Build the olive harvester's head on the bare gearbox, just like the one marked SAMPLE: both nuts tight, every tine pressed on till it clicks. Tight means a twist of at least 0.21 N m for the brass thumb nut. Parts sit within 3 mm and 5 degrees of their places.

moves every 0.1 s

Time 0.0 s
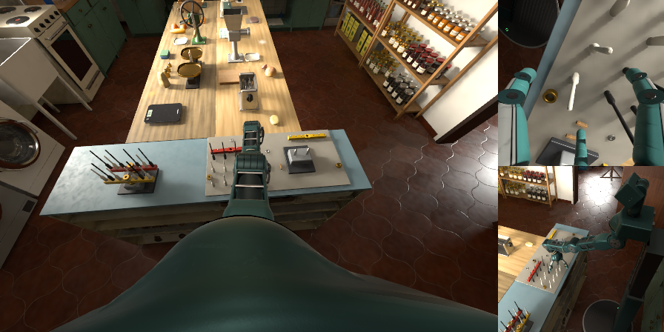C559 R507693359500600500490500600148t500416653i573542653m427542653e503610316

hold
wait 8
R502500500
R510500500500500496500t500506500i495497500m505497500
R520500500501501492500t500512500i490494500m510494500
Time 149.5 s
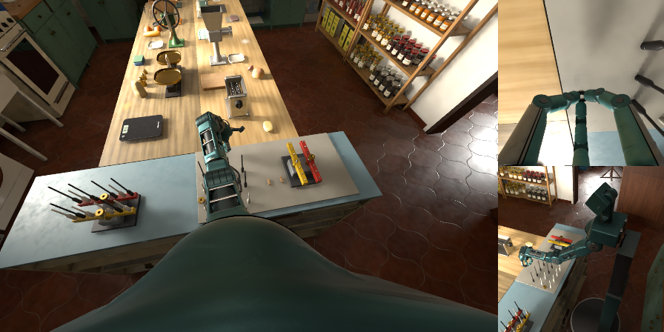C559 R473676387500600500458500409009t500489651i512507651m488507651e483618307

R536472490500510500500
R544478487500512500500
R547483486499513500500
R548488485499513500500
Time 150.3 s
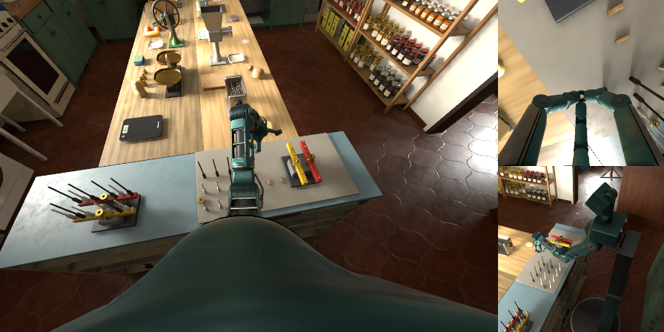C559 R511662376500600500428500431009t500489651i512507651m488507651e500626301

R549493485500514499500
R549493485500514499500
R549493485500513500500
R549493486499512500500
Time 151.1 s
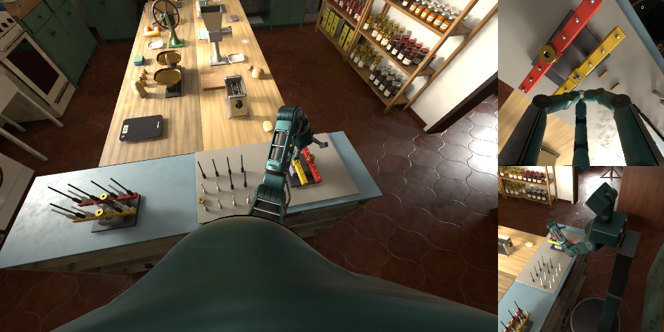C559 R551658364500600500409500459009t500489651i512507651m488507651e517626299

R515508496500502500500
R505508498
R501505499
hold
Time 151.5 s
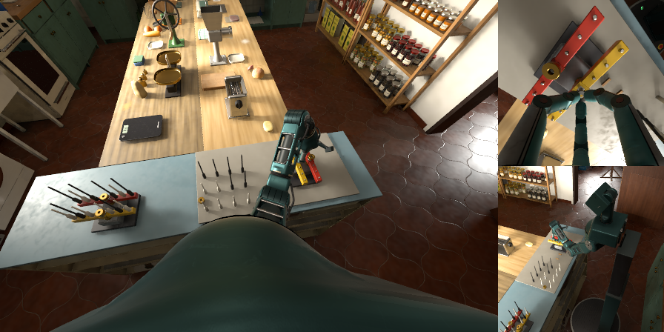C559 R555660362500600500408499461009t500489651i512507651m488507651e519627298

R500500500
hold
hold
R500502501
R500505501
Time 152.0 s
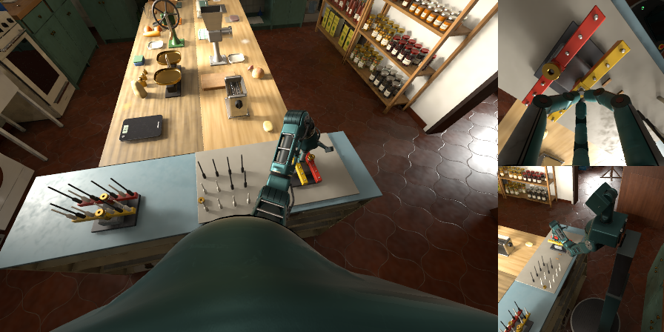C559 R555661363500600500408500460009t500489651i512507651m488507651e519627298

R499507501
R499507500
R500507500
R500507500
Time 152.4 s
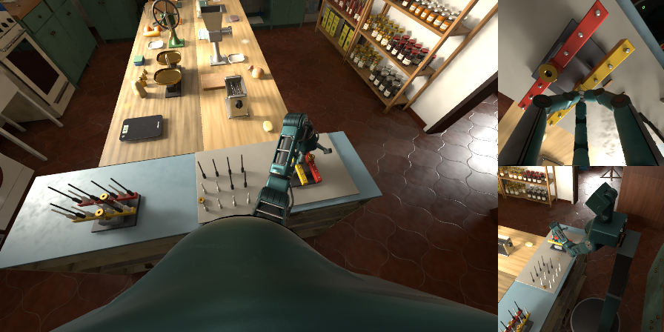C559 R555664363500600500408500460009t500489651i512507651m488507651e519628297

R500506500
R500504500
R500502500
hold
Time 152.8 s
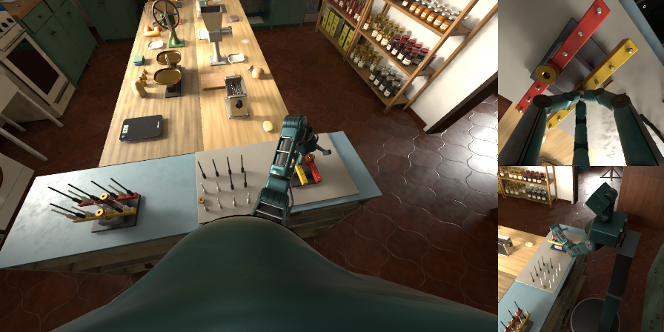C559 R555666363500600500408500461009t500489651i512507651m488507651e519628297

hold
R500499500
R500496500t500499500i498499499m502499499
R500488500t500493501i503502500m497502500
R498480499500499500500t500489501i507504501m493504501
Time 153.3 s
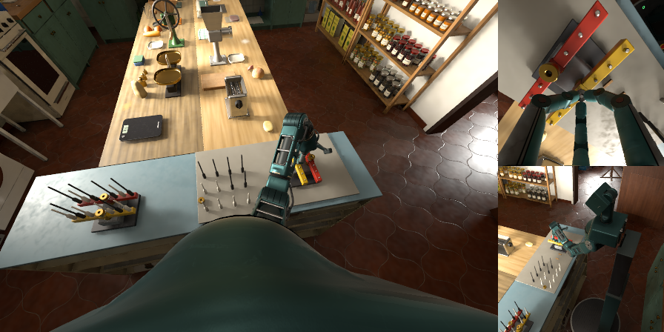C559 R555662363500600500408500460012t500486651i513507651m488507651e519628297

R489472496500496500500m492505502
R478468492500493500500t500494501
R466471488500490500500
R455478484499487500500m499500500
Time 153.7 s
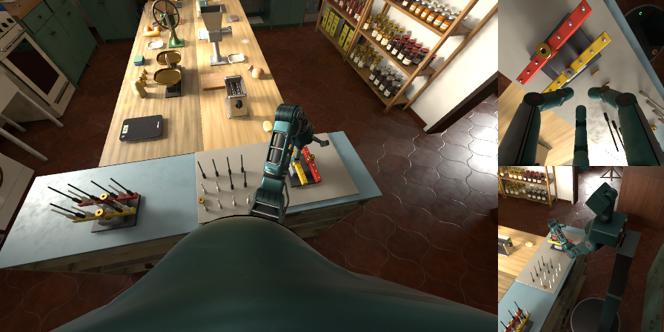C559 R544650359500600501414501450028t500478653i519511652m481511653e515628297

R449484482499485500500
R448489481499484500500
R448492480499482500500
R447494480499481501500
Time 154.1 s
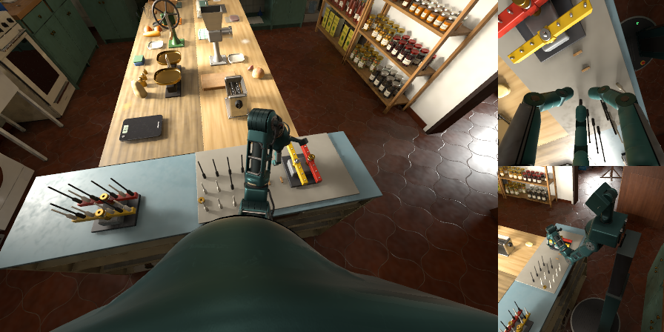C559 R522645351501600500429501430028t500477653i519511652m481511653e506633292

R447494481500480501500
R447494481501480500500
R447495480502479499500
R447494480503478500500
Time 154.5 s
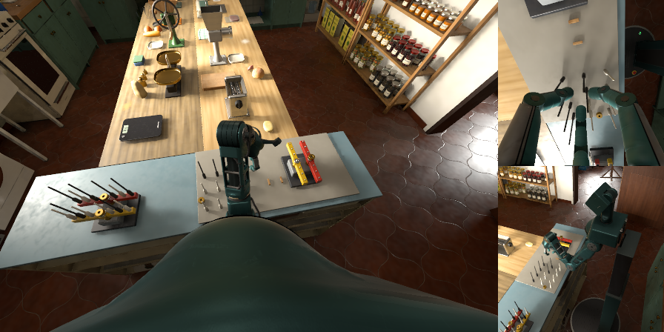C559 R499642342502600504453504412028t500477653i519511652m481511653e497637286

R447494480503478500500
R447494481502478500500
R447495481501479500500
R448498481501480501500
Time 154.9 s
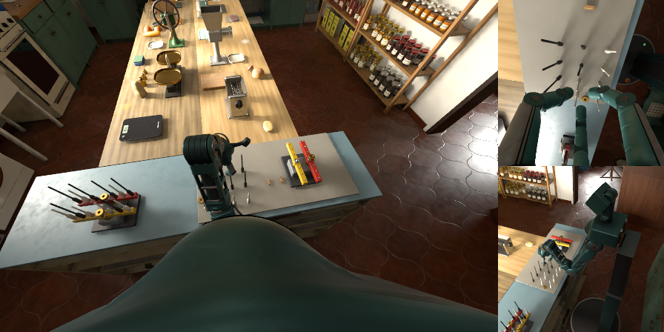C559 R476640334501600508484508402028t500477653i519511652m481511653e488639280

R449505481500480501500
R451514482498481500500
R457527485496482500500
R465538488495483500500
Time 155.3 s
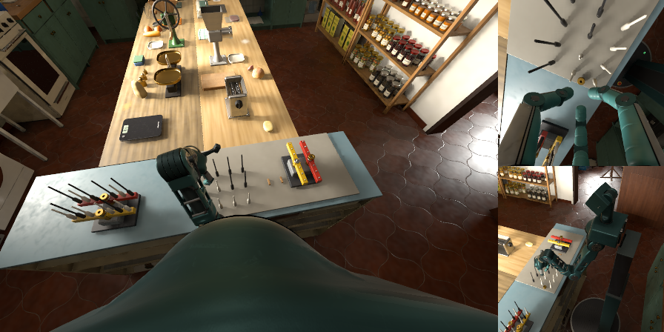C559 R457648327500600504512504401028t500477653i519511652m481511653e483641273

R477547492496485500500
R487552495497487500500
R494551498498489500500
R498546500499491500500
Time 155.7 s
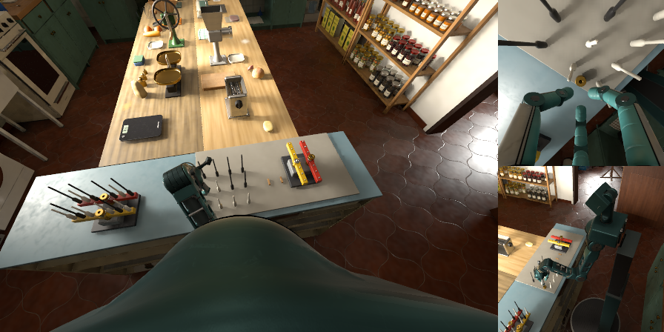C559 R451669325501600500530499405028t500477653i519511652m481511653e488645263

R500536500500494501500
R501526500501497501500
R501515501
R501506501
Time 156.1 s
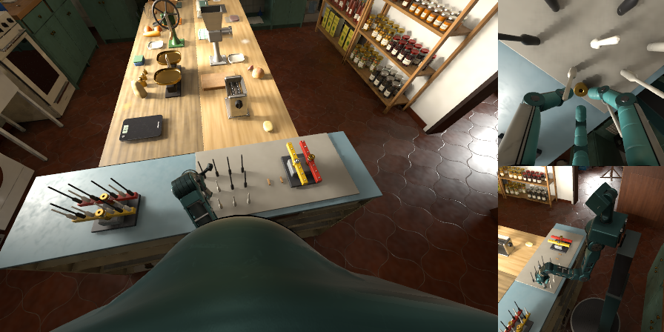C559 R451679325501600500534500406028t500477653i519511652m481511653e492646258

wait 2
R500500500
hold
R500501500t500497500i503502500m497501500
R500504500t500493500i506504500m494504500
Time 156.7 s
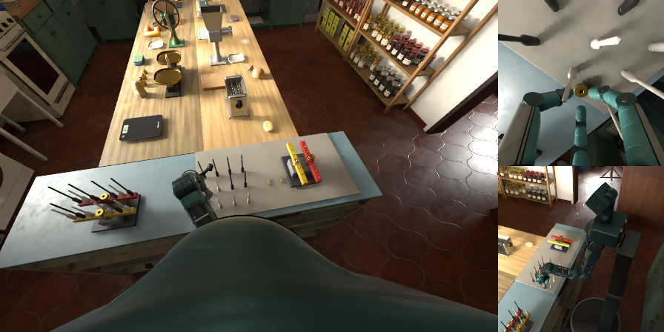C559 R451679325500600500534500406030t500476653i520512652m480512652e492646258

R499507499499499501500
R499511499
R500514500500500500500
R500513500
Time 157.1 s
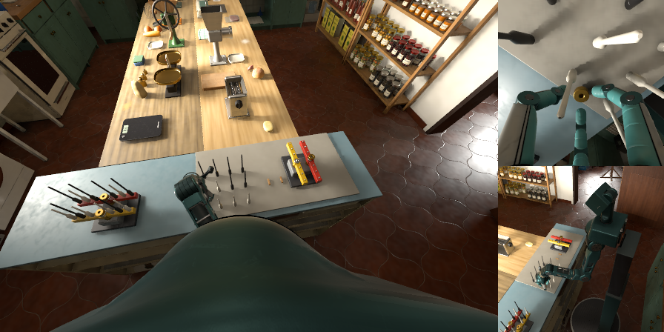C559 R451684324500600500535500406042t500471653i525515652m475515653e493646257

R500511500
R500508500
R500505500
R500502500
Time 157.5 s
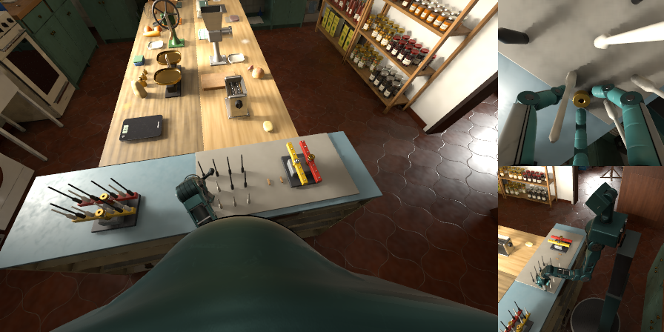C559 R451687324500600500535500406042t500470653i525515652m475515653e493646256

hold
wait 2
Rt500505500i496498500m505497500
hold
Rt500505500
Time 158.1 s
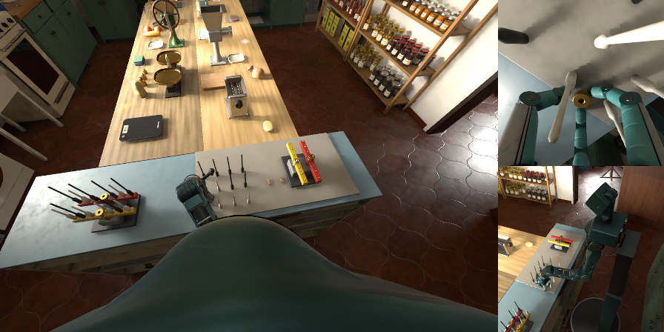C559 R451687324500600500535500406036t500474653i523513652m477513653e494646256

Rt500505500i496498500m505497500
Rt500505500i496498500m505497500
Rt500505500i496498500
Rt500505500i496498500m505497500
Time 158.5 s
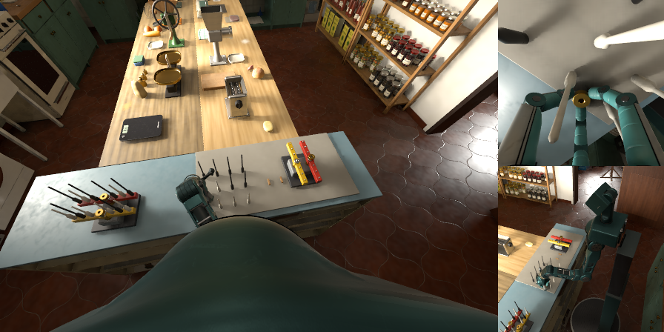C559 R451687324500600500535500406026t500479653i519511652m482510653e494646256

Rt500502499i499499500m502499499
Rt500505497i494496497m507496496
Rt500509495i489493494m512493493
Rt500511495i486492493m515492492
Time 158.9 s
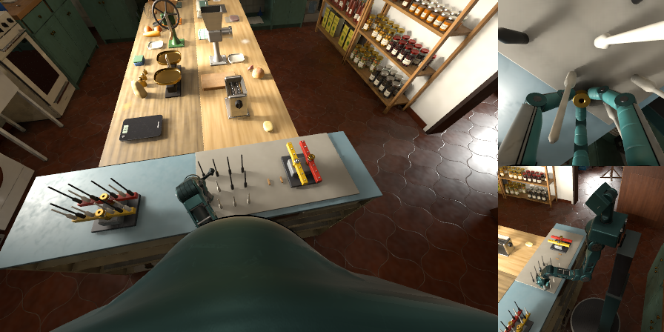C559 R451687324500600500535500406023t500481652i518511652m483510652e494646256

hold
Rt500508497i489494495m512493495
Rt500506498i491495496m510495496
R500495500
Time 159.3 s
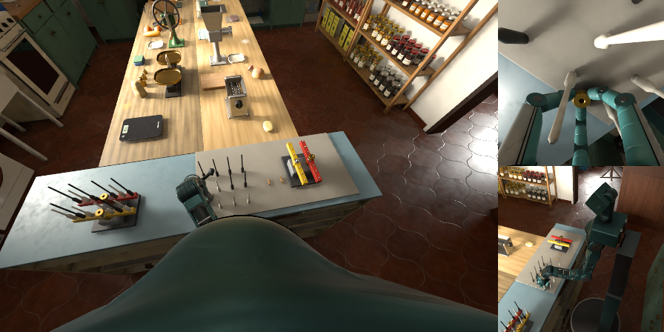C559 R451687324500600500535500406023t500481652i518510652m483510653e494646256

R500485500t500507497
R500473500500502500500
R500462500500504500500
R500453500500506500500
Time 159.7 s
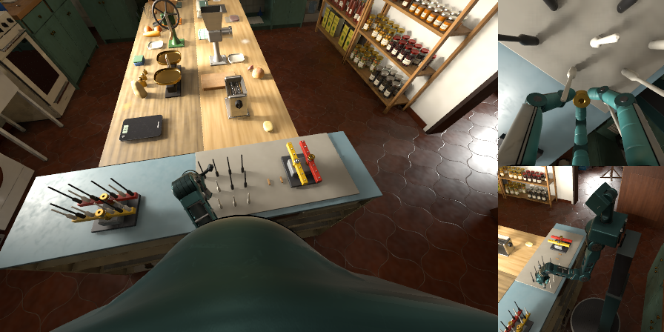C559 R451677324500600500532500405023t500481652i518510652m483510653e491646258

R500447500500508500500t500508497i489494495m512493494
R503445501501509500500t500509496i488493494m513493493
R508444502503509501500t500510495i487493493m514492492
R516448505505509502500
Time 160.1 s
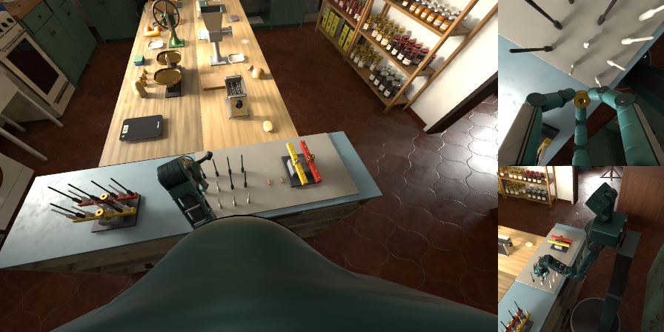C559 R452653325498600503520504402022t500481652i518510652m484509652e485643268

R526453509506510502500t500510496
R537463513506511501500
R545474516505512500500
R550485518502513499500
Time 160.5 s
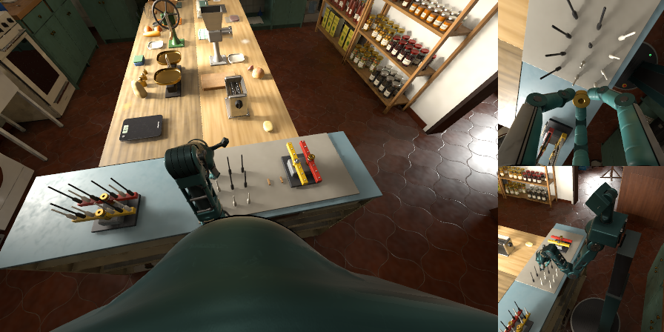C559 R467637330497599513504513401022t500481652i518510652m484509652e484640277

R552494520501513499500
R553500520499513499500
R553503520498513500500
R553503520497514500500
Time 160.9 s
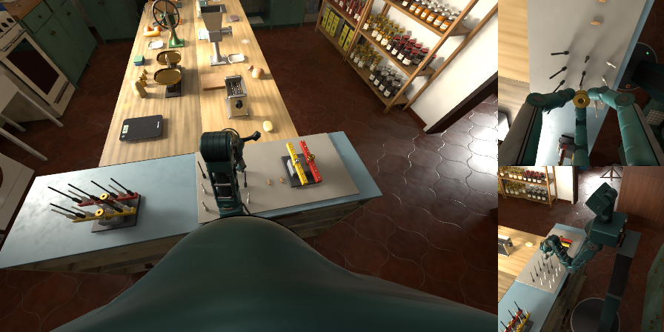C559 R490636339499599512484511402022t500481652i518510652m484509652e493638283

R553503520495514500500
R552503520495513500500
R552503520495513500500
R552503520496513500500
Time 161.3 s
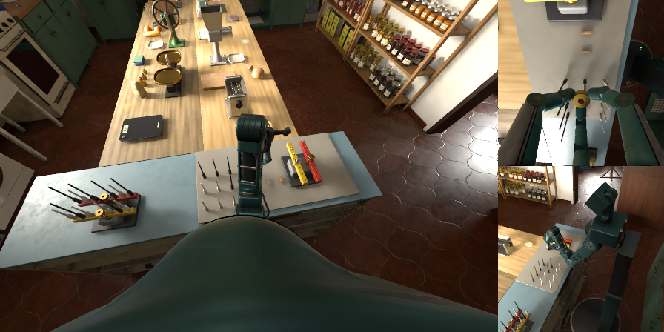C559 R512638347500600504465503406022t500481652i518510651m484509652e504634290

R553503520497512500500
R553505520498512500500
R551507519500511500500
R550513519501510499500
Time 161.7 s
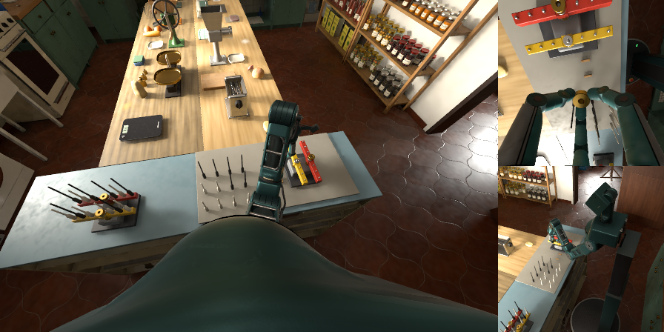C559 R535640355499600500449499414022t500481652i518510651m484509652e514629296

R548520519501509499500
R540527516500508499500
R529534512501507499500
R517534507501505499500t500511495i488493494m513493494
